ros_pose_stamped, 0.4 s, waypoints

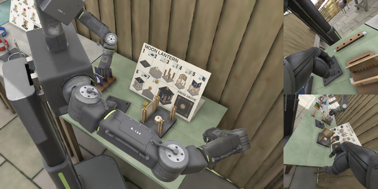R 503 -361 1054, 0 0 -100, -3 100 0, 18, tips 12 17 105, 13 61 105, 5 36 62, -8 33 55, -18 33 50. L 267 303 959, 0 0 -100, 72 70 0, 15, tips 13 -25 104, 17 -53 105, 3 -53 106, -10 -54 102, -23 -55 92. Base. Camera 18 -743 2020, 27 59 -76, 91 -41 1
right_pose: {position: {x: 0.5035, y: -0.3611, z: 1.0545}, orientation: {x: -0.015, y: 1.000, z: 0.002, w: 0.000}}
right_gripper: {position: 0.0185}
right_thumb: {thumb_x: 0.0125, thumb_y: 0.0174, thumb_z: 0.1046}
right_index: {index_x: 0.0128, index_y: 0.0609, index_z: 0.1052}
right_middle: {middle_x: 0.0055, middle_y: 0.0362, middle_z: 0.0624}
right_ring: {ring_x: -0.0084, ring_y: 0.0333, ring_z: 0.0549}
right_little: {little_x: -0.0181, little_y: 0.0330, little_z: 0.0502}
left_pose: {position: {x: 0.2675, y: 0.3034, z: 0.9586}, orientation: {x: -0.390, y: -0.921, z: 0.002, w: 0.001}}
left_gripper: {position: 0.0150}
left_thumb: {thumb_x: 0.0129, thumb_y: -0.0254, thumb_z: 0.1044}
left_index: {index_x: 0.0175, index_y: -0.0531, index_z: 0.1054}
left_middle: {middle_x: 0.0030, middle_y: -0.0529, middle_z: 0.1057}
left_ring: {ring_x: -0.0102, ring_y: -0.0535, ring_z: 0.1025}
left_little: {little_x: -0.0231, little_y: -0.0551, little_z: 0.0916}
base: {forward: 0.0000, left: 0.0000, turn_left: 0.000}

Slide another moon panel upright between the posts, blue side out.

right_gripper: {position: 0.0183}
right_thumb: {thumb_x: 0.0126, thumb_y: 0.0173, thumb_z: 0.1046}
right_index: {index_x: 0.0127, index_y: 0.0610, index_z: 0.1053}
right_middle: {middle_x: 0.0054, middle_y: 0.0362, middle_z: 0.0620}
right_little: {little_x: -0.0179, little_y: 0.0330, little_z: 0.0503}
left_pose: {position: {x: 0.2311, y: 0.3686, z: 0.9267}, orientation: {x: -0.504, y: -0.864, z: -0.001, w: -0.001}}
left_gripper: {position: 0.0149}
left_thumb: {thumb_x: 0.0130, thumb_y: -0.0257, thumb_z: 0.1045}
left_index: {index_x: 0.0175, index_y: -0.0523, index_z: 0.1055}
left_middle: {middle_x: 0.0030, middle_y: -0.0523, middle_z: 0.1055}
left_ring: {ring_x: -0.0102, ring_y: -0.0530, ring_z: 0.1024}
